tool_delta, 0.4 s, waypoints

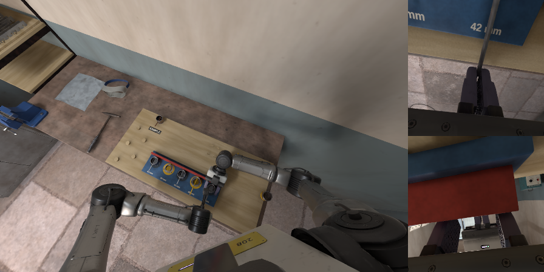R 35 755 8, -35 57 -75, 91 0 -42, 49. L -17 769 -101, 0 100 0, 91 0 -42, 4. Base. Head -19 69. Camera 830, 0 93 36, 100 0 0

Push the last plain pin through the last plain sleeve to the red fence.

R501501501500500500483 L508502500500500500496 B500500500
